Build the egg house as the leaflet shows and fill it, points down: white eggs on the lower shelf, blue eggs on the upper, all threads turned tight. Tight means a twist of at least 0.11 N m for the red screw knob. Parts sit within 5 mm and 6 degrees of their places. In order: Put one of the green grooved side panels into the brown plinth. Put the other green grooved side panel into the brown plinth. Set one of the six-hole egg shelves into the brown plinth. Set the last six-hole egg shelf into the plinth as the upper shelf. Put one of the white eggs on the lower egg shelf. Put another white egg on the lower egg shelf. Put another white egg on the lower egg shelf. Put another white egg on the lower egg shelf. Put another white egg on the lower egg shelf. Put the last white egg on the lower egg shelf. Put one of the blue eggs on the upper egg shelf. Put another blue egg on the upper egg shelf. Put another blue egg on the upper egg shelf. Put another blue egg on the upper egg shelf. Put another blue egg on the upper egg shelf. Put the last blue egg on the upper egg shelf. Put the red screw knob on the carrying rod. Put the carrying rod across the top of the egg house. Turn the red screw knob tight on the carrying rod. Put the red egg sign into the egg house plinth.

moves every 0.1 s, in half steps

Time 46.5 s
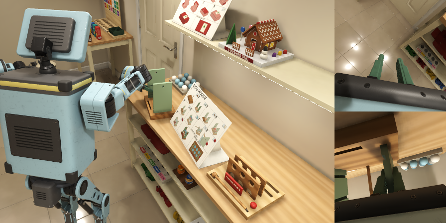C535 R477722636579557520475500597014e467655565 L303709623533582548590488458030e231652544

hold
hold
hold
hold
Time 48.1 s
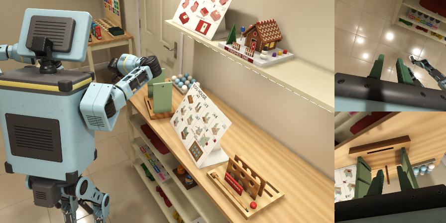C535 R456703613558579520469498595032e483637553 L342696614521596517560500420030e261632578

R447448408489492539500e554476442 L517498495497508505500
R448444410491494538500e546476444
R451448418491494536500 L500498500
R457456427492494532500
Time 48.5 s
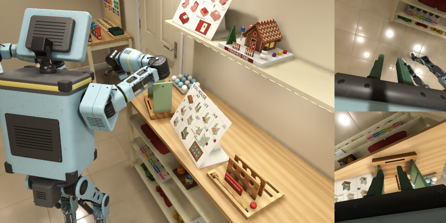C535 R444690591529594517464495593032e494633541 L346695613519597513556500417030e264631579

R470466449494496524500
R482480469495498515500
R491492485
hold
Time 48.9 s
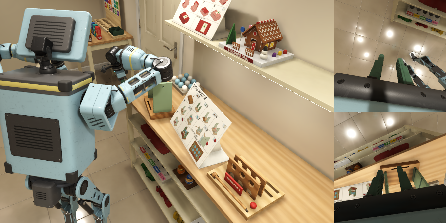C535 R439685583517598514463493593032e497632537 L346695613519597514556500417030e264631579

hold
R500500500500500502500
hold
hold
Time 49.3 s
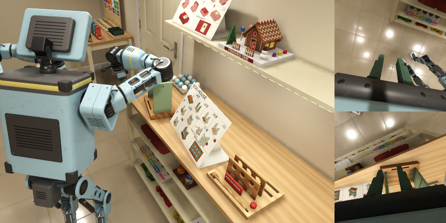C535 R439684583516598514463493593032e497632536 L346695613519597514556500417030e264631579

hold
B499497497
B497493492
B495488485
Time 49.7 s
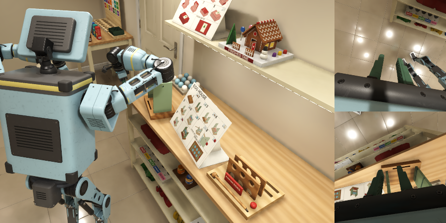C535 R442685581517598514465493593032e499632534 L349695613520597513555500416030e266631580

B493484479
B491479474
B489475470
B487472466
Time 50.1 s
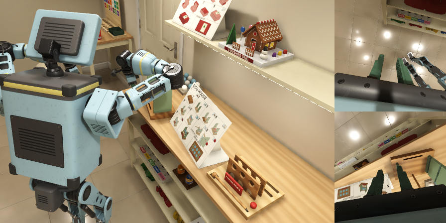C535 R458685568518598512473493596032e510632518 L368695607521597511547500412030e281631582

B486470462
B485468459
B484466457
B484464456
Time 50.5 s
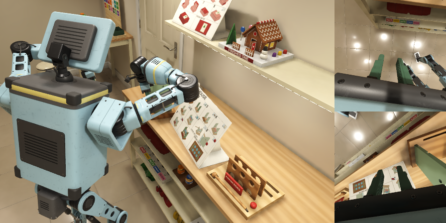C535 R480685547519598510485493599032e524632491 L396695597522597509536500407030e305631583

B484464455
B484465455
B484465456
R498498501 B484467458
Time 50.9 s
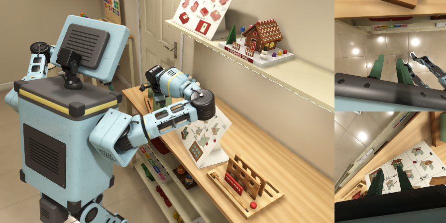C535 R501685520520598507499493600032e537632459 L424695582523597506523500403030e332631580

B486469461
B487472465
B489475469
B491479473
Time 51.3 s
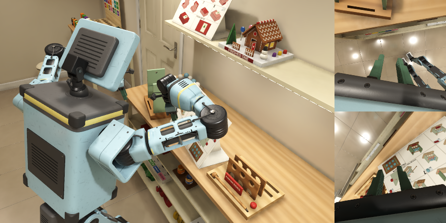C535 R514684498521598505509493599032e543632433 L444695567523597503512501401030e353631575

B493483478
B494487484
B496492490
B499496496
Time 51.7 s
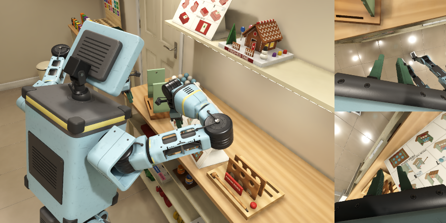C535 R518684489521598504513493599032e545632420 L451695561523597503508501400030e363631572

B500497497
B501495494
B501490488
B502484483
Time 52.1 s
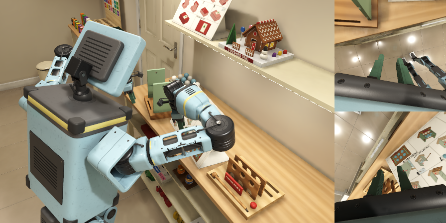C535 R522684485521598503516493598032e547632416 L456695559524597502505500400030e368631572

B502480479
B502476474
B503473470
B503470467
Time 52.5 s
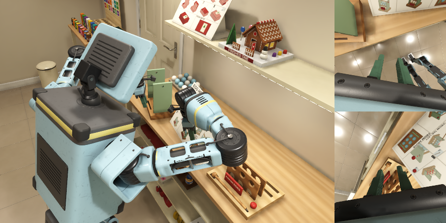C535 R534684469521598502524493597032e553632400 L475695548524597500497500400030e386631569

B503467464
B503465462
B503464461
B503464460
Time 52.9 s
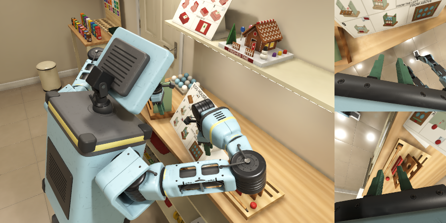C535 R549684445521598499535493593032e559632375 L500695530523597497485500401030e413631562

B503464459
B503464459
B503464460
B503466462
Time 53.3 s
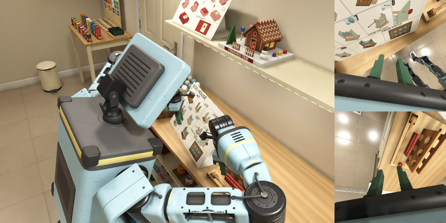C535 R561684418521598497547493588032e562632347 L522695509523597494473500404030e440631552

B503468465
B503470468
B502474471
B502478475
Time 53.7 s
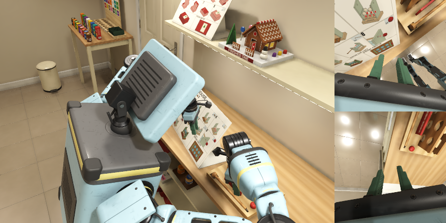C535 R568685397521598495555493583032e562632324 L538695491522597492464501407030e462631540

B502481479
B502485484
B501490489
B500495494
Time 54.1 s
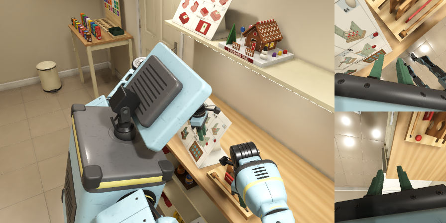C535 R570685387520598494558493581032e561632313 L545695482522597491460501408030e472631534

hold
hold
hold
hold
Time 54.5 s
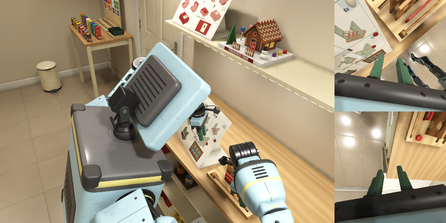C535 R570684387520598494559493581032e561632312 L545695482522597491460500408030e473631533

hold
hold
hold
L510504491502504501500
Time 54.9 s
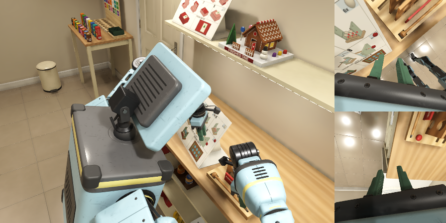C535 R570684387520598494559493581032e561632312 L545695482522597491460501409030e473631533

L525508480503512503500
L548512465504520506500
L565518452507528509500
L575522443509534510500
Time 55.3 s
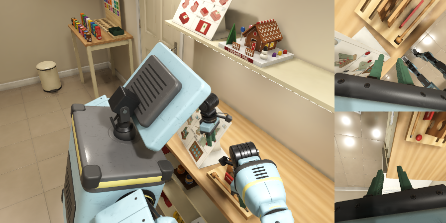C535 R570684387520598494559493581032e561632312 L557698473514599492444501417030e486632526

L582522437509538510500e599512416
L583522435511538511500e592512405
L582524437511536511500e587522396
L581524441510536508500e575530394
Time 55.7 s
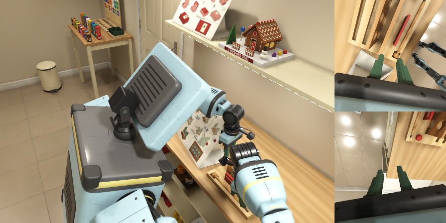C535 R570684386520598494559493581032e561632312 L575703460504600496423500437030e507636506

L575526445508534507500e566534390
L553528462507524505500
L526536482504512501500
L510524497
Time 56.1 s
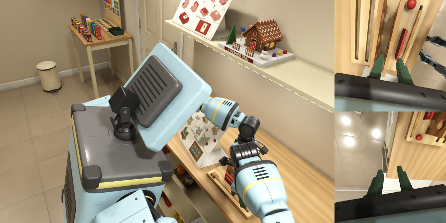C535 R570685386520598494559493581032e561632312 L585709453500600499414499449030e517643488

hold
hold
hold
L502512501502500501500
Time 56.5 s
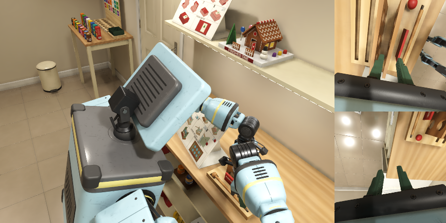C535 R570684386520598494559493581032e561632312 L585710453500600499414500449030e517644488

R501502503500498500496 L501526503
R506504511499486502500 L501538503501502503500
R512508524497470503500 L500542504
R521512536497454503500 L501538503
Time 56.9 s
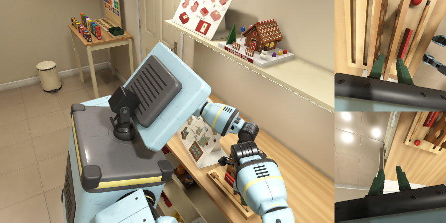C535 R572686390520598495545495589028e562633314 L585719454499600500413499450030e518648487

R526516544497444503500 L501528503500502500500
R527516547496442505500 L500514500
R524516548496440505500e513508533 L500504500500500500470
R524516548497440503500e512506537
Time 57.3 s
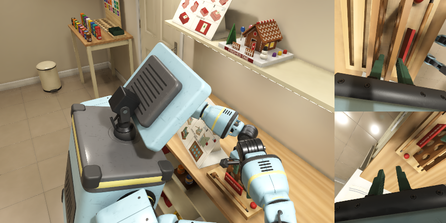C535 R577689401517599501502499600028e565636322 L585721454499600500413499450022e518651487

R525516546497440503500e512510537
R528516545496440505500
R525518546496438505500
R525518546497438503500
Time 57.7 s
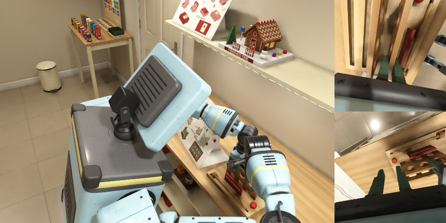C535 R582693410513599504462501593028e567639330 L585721454499600500413499450009e518650487

R525518546497440501500 L500498500
R523516545496440500500 L500484500
R524516543495440502500e505508549 L500464500e499476497
R524516543497440503500e503508548 L498432499e498456499
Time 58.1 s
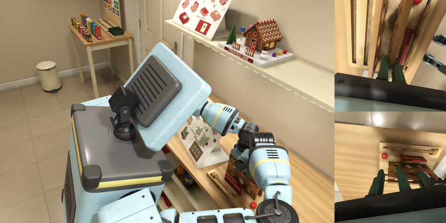C535 R588697421508600506421502562028e569642340 L585716454499600501413499450009e518648487

R524518543497438503500e502512550 L493408502499500502500
R522520543495438502500 L464414510497496503500
R523516545496440500500 L433430524494492504500
R523516547497440501500 L406454539491490507500
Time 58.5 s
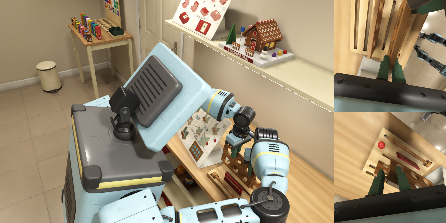C535 R592701431502600505402501520029e568645353 L575699457497600498416496446009e513637495

R523516547497440501500 L391468544490492509500e437470598
R527520542496440500500 L387476553494494515500e434476588
R526518544496438500500 L391482561497498518500e434486577
R524518543496440500500 L397492574499500519500e431496574
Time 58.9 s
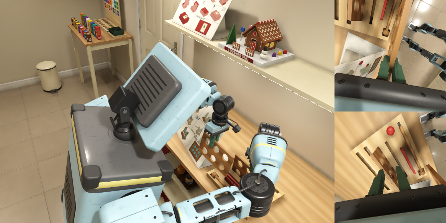C535 R597704440499600502402500479028e565649368 L554694467489599495419488442009e498632515

R522518543498444499500 L403492580500502517500e427496568
R513530527498460499500 L409496581499502513500e424502563
R508532512498480499500 L420492574499504508500e423502556
R505524504 L442494555500504506500
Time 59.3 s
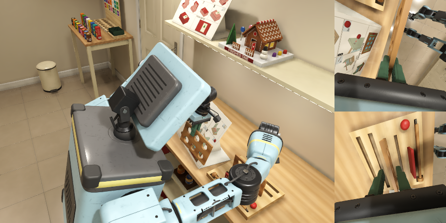C535 R600710446498600500413498451028e561652380 L534692484480598494420480444009e481631529

R502508501501498498500 L467498536500502504500
L487500518
hold
L500500500
hold
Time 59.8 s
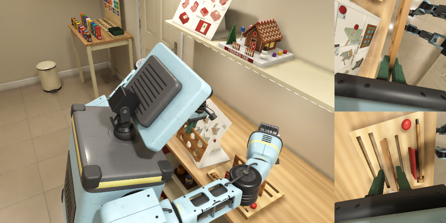C535 R600711446499600500413499450028e561653380 L529692488478597495420479444009e476632532

R500502500
R500510500
R501522498
R503534499
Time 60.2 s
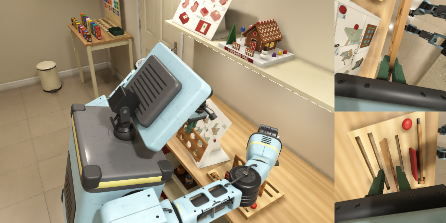C535 R600714446499600500413499450028e561654380 L529692488478597494420479444009e476632532

R503540499498498499500
R500534500499498497500
R500524500
hold
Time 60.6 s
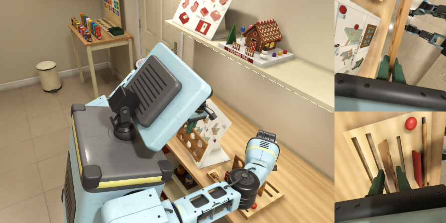C535 R601721446500600500414500450028e560658380 L529692488478597494420479444009e476632532

hold
R499500502500500500472
hold
hold
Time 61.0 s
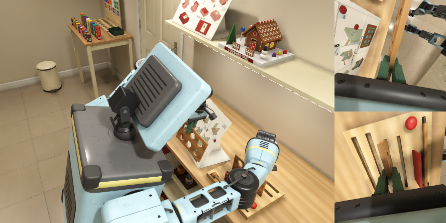C535 R601721446500600500414500450009e560658381 L529692488478597494420479444009e476632532

hold
R500498500
R500486500
R500470500
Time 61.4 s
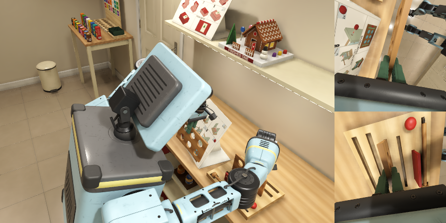C535 R601719446500600499414500450009e560658381 L529692488478597494420479444009e476632532

R500444500
R499422497e505454491
R492418482501500503500e513450466
R483430459503500503500e524458437
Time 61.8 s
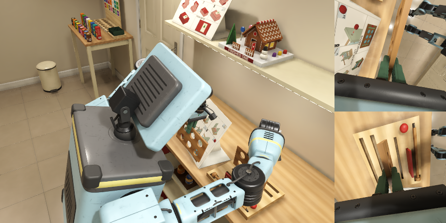C535 R599703444499600500414499450009e562649377 L529692489478597494420479444009e476632532

R476452435504500506500
R466472416503502508500
R459482405505502508500
R459482401505502508500
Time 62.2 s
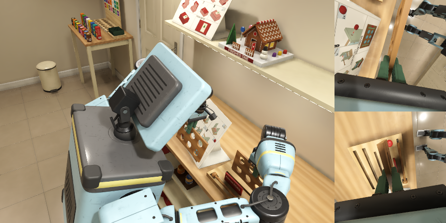C535 R593697428496600503413498450009e568646353 L529692488478597494420479444009e476632532

R458482398505502508500e502494379
R457482400505502510500e492494386
R460482408505502510500
R465484418505500508500
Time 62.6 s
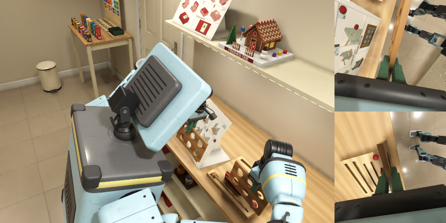C535 R584692404489599508413494451009e568645328 L529692488478597494420479444009e476632532

R474490441
R484494464501500503500
R494496483
hold
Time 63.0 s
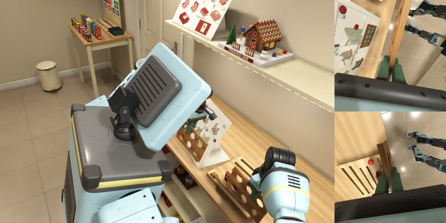C535 R581691397487599509413493451008e565645318 L529692488478597494420479444009e476632532

R500500500
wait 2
B500502502
B499506507
B497511512
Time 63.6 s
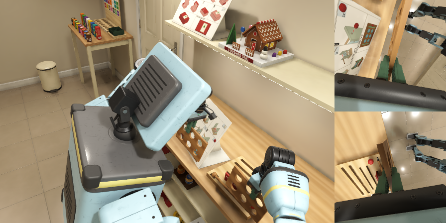C535 R581691398487599509413493450008e565646320 L528692490478597494420479444009e474632533

B495516517
B494520522
B494524527
B493528531
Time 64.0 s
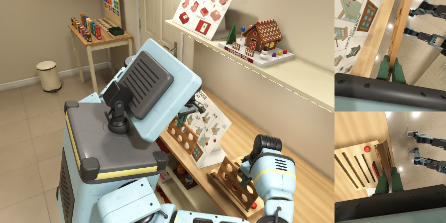C535 R575691414487599508417493445008e565646334 L516692501479597493424479439009e460632541

B492531534
B491533536
B490534538
B489535539
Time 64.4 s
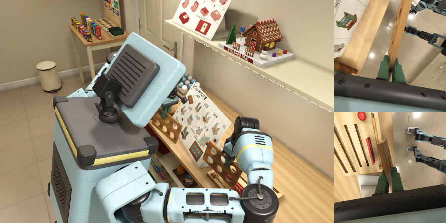C535 R565691436486599506422493437008e562646359 L498692517479597491430479432009e435632552

B490536540
B490536540
B490535539
B491533537
